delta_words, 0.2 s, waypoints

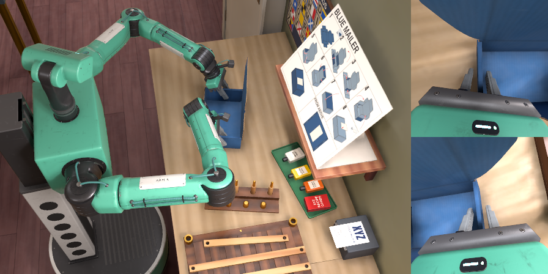R 54 1455 994, 49 87 -1, -5 2 -100, 30. L 72 1463 1235, 46 88 -10, -26 2 -97, 30. Base. Camera 2373, -1 82 57, 100 1 0

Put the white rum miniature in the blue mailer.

R left 18 up 54 near 12 ccw 3 tipright 1 open 29 L left 17 up 52 away 7 tipaway 2 cw 16 tipleft 1 close 1 B500500500
